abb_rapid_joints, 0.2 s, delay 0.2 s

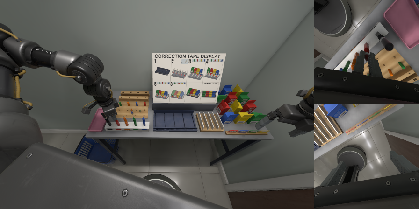R joints -39 135 32 120 -59 21 153, 445 -385 210, 0 0 -100, 0 -100 0, 110. L joints 115 52 -122 139 -71 2 -51, 368 331 123, 0 0 -100, 69 73 0, 12. Torso joints 755. Camera 125 21 597, 63 18 -76, 27 -96 0
T_ROB_R: MoveAbsJ [-38.8,134.9,32.2,119.8,-59.2,21.1,152.7], vmax, fine, tool0;
T_ROB_R: g_MoveTo 110.0;
T_ROB_L: MoveAbsJ [115.3,52.3,-121.9,139.0,-71.3,1.5,-50.8], vmax, fine, tool0;
T_ROB_L: g_MoveTo 12.0;
Set_torso [754.7];

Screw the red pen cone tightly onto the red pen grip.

T_ROB_R: MoveAbsJ [-38.9,134.9,32.2,119.8,-59.1,21.0,152.8], vmax, fine, tool0;
T_ROB_L: MoveAbsJ [114.6,52.6,-121.2,139.1,-71.7,1.1,-101.1], vmax, fine, tool0;
T_ROB_L: g_MoveTo 0.4;
Set_torso [755.5];
